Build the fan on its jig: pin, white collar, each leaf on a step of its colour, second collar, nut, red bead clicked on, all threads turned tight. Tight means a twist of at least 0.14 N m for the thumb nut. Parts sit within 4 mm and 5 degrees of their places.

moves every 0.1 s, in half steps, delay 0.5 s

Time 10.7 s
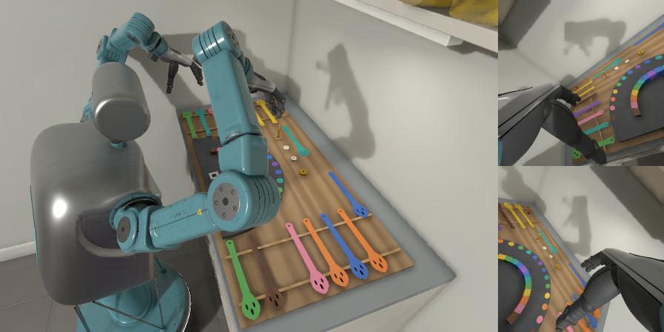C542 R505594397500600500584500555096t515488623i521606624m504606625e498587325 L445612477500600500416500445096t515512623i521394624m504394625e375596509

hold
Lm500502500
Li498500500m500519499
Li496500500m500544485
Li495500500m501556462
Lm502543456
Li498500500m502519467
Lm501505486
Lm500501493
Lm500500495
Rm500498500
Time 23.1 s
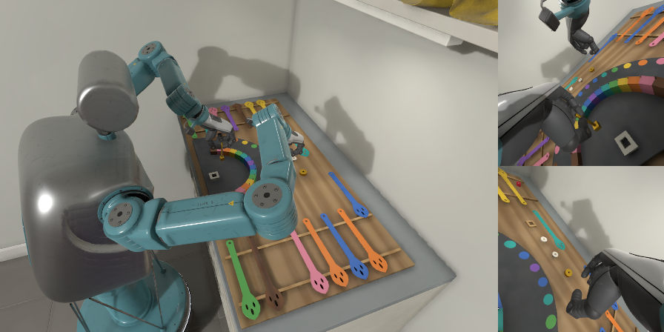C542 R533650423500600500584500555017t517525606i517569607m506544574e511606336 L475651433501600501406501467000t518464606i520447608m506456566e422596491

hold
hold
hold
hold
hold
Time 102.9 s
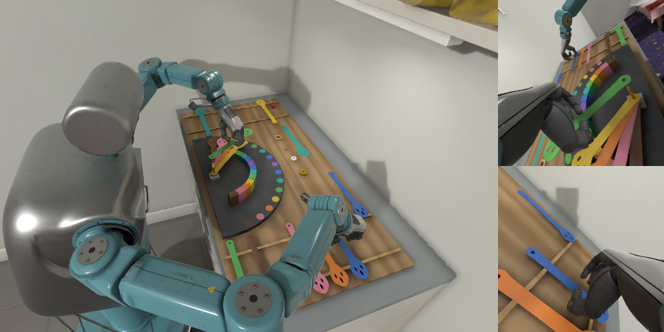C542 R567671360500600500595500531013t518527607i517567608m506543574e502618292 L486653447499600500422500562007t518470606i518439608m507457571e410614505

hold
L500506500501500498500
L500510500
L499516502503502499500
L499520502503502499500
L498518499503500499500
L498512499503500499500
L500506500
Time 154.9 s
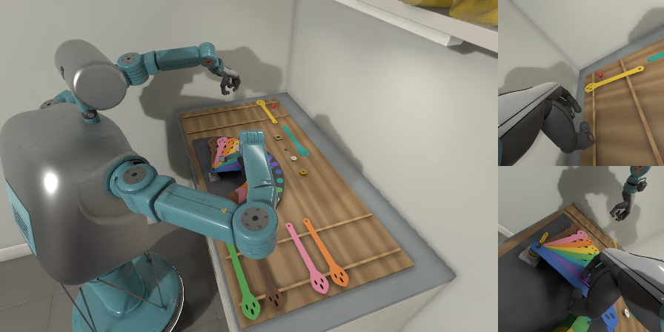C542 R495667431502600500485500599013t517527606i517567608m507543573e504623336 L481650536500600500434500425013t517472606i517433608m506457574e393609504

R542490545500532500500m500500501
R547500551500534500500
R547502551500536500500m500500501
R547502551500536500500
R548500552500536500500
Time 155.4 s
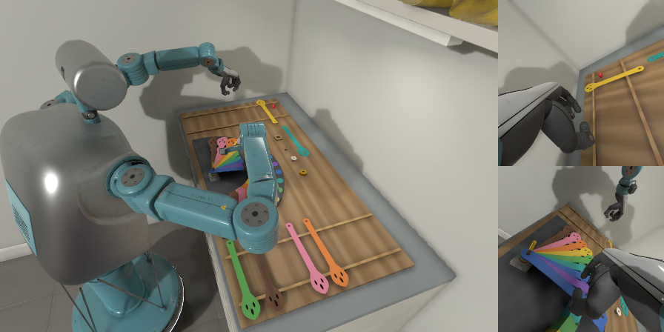C542 R497660433502600501490500599013t517527606i517567608m507543573e504620338 L481650536500600500434500425013t517473606i517433608m506457574e393609504

R548500552500536500500
R548502552501536498500e506484556
R547502549501536498500
R549500550503536499500
R548502552502536501500
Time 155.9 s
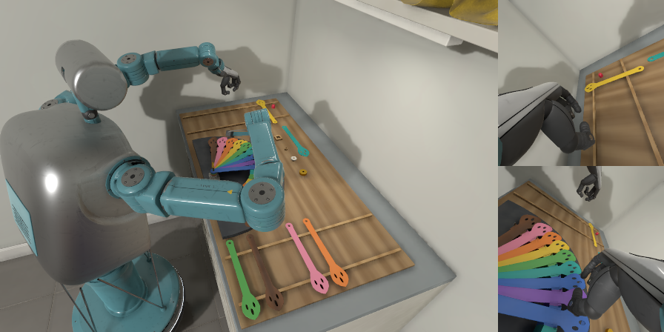C542 R510659447501600499524500597013t517527606i517567608m507543574e509618353 L481650536500600500434500425013t517472606i517433608m506457574e393609504

R548502552500536500500
R547508551501536498500
R547516551501536498500
R548526552501536498500
R548534552501536498500e482508579
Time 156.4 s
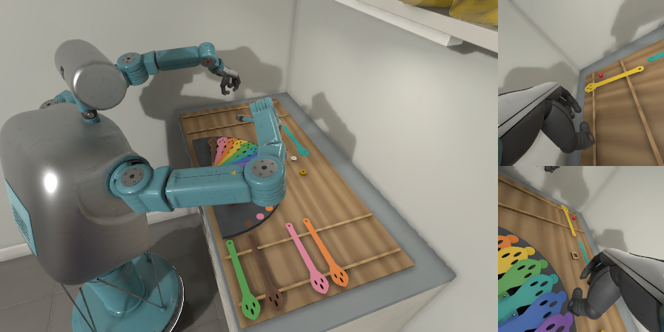C542 R522659459500600499552500585013t517527606i517567608m507543574e510615366 L481650536500600500434500425013t517473606i517433608m506457574e393609504

R547536549501536498500
R547534549501536498500
R541532544500530500500
R533528537500524500500
R524518527501518498500
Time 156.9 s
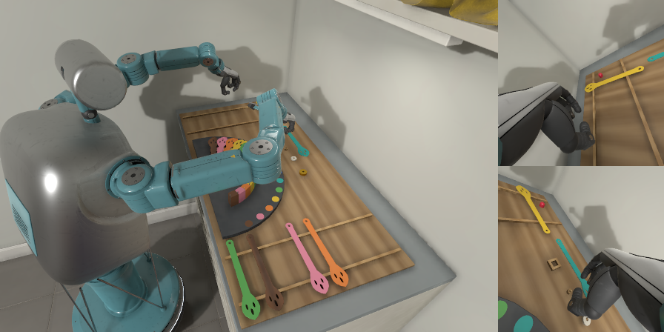C542 R536664474500600499579501561013t517527606i517567608m507543574e507616389 L481650536500600500434500425013t517473606i517433608m506457574e393609504

R515512517501512498500
R508504507
R503502503
hold
hold
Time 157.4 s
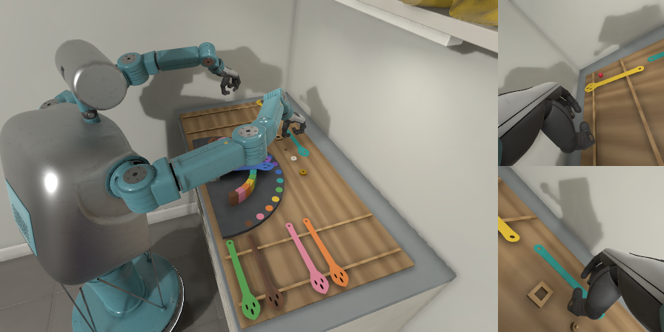C542 R547672486499600499593501536013t517527606i517567608m507543574e498622409 L481650536500600500434500425013t517473606i517433608m506457574e393609504

hold
hold
hold
R500508500
R501516498
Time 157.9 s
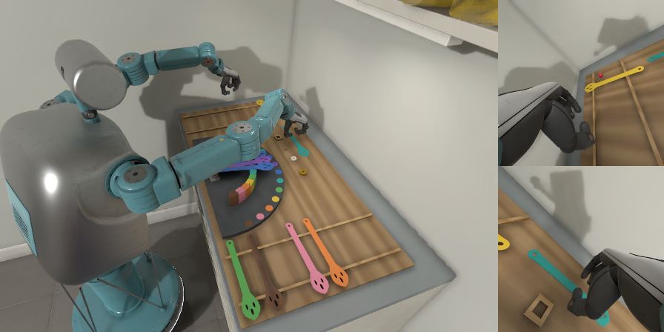C542 R548673487500600500594500533013t517527606i517567608m507543574e496622412 L481650536500600500434500425013t517473606i517433608m506457574e393609504

R503524499
R502526501
R499522502
R500514500
R501506498
hold
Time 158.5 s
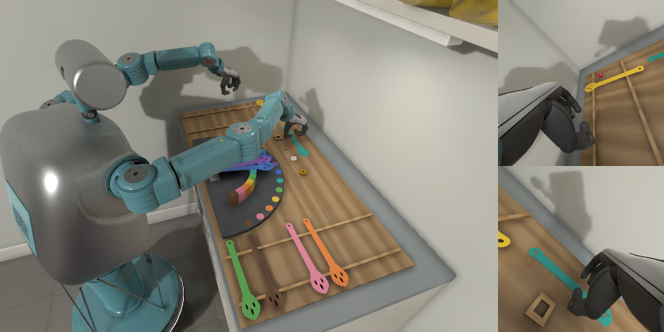C542 R549675487500600500594500533013t517527606i517567608m507543574e496623411 L481650536500600500434500425013t517473606i517433608m506457574e393609504

hold
Rt500503500i500497500
R500502500t501505500i501495500
hold
Ri500495500
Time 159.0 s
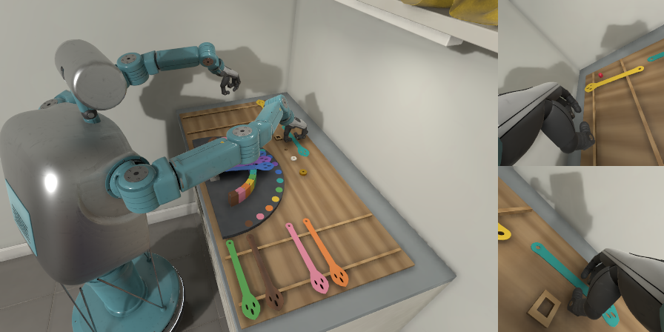C542 R549679487500600500594500533012t517527606i517567608m507543574e496626412 L481650536500600500434500425013t517472606i517433608m506457574e393609504

Ri500495500
Rt500497500i500499500
Rt500498499m500500498
Rt500501499i501498499
Ri500498500m500500497
hold
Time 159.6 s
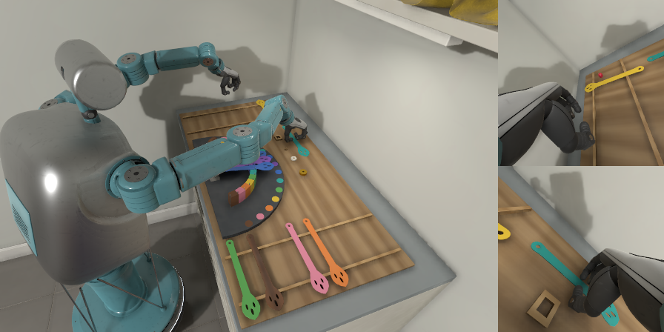C542 R549679487500600500594500533006t518531607i518562608m507543574e496626412 L481650536500600500434500425013t517472606i517433608m506457574e393609504

hold
R502490501m500500499
R500476500
R497454497
R492438488500494500500e517460474
R477430471500484500500
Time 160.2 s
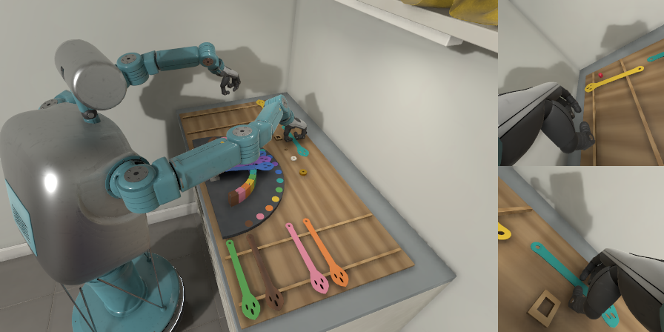C542 R549679487500600500594500533006t518531606i518561608m507543571e496626412 L481650536500600500434500425013t517473606i517433608m506457574e393609504

R459432451500474500500
R447438438500466500500
R443446432499464502500
R443456432499462502500e525478400
R442466434499462502500
